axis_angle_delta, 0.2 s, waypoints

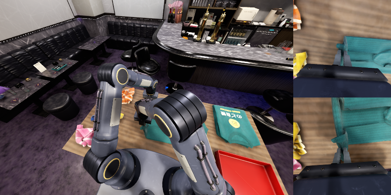R 337 119 165, 0 -1 -100, -1 -100 1, 8. L 535 117 166, 1 -1 -100, -1 -100 1, 8. Base. Camera 48 27 818, 63 16 -76, 25 -97 0

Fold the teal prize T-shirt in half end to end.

right position: 0.1 -0.4 0.1; rotation: 0.87 0.24 -0.43 0.1; gripper: 0.5
left position: 0.0 -0.4 0.0; rotation: 0.62 0.30 -0.72 0.1; gripper: 0.5
base: 0.0 -3.6 -0.1
